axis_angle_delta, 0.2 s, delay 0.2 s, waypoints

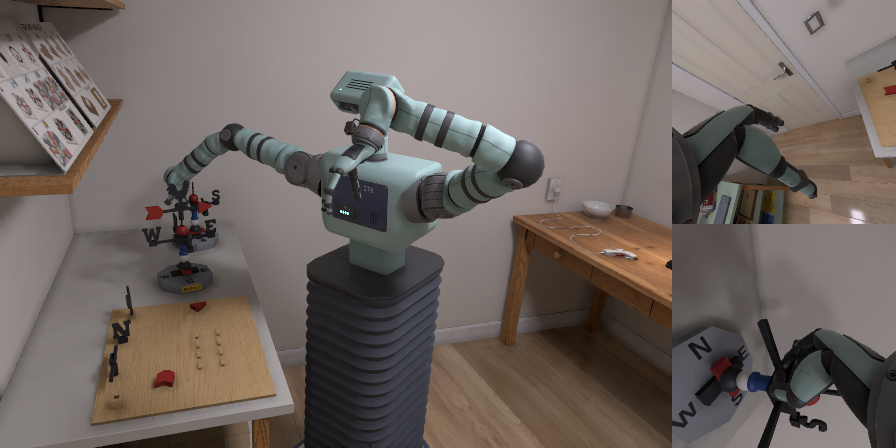R 43 -843 153, -52 6 -85, -19 -98 5, 1, tips 14 28 91, 16 47 91, 6 37 56. L 422 200 501, 0 0 -100, -100 0 0, 81, tips 13 10 103, 18 -89 104, 3 -90 105. Base. Camera 1191 785 807, -74 -58 -34, -63 78 4

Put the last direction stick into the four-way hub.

right position: 0.0 0.0 0.0; rotation: 0.43 0.82 0.39 0.4; gripper: 0.5; thumb: 0.0 -0.3 0.0; index: 0.0 0.3 0.0; middle: 0.0 0.0 0.0
left position: 0.0 0.0 0.0; rotation: -0.27 -0.96 -0.11 0.2
base: 0.0 0.1 0.0
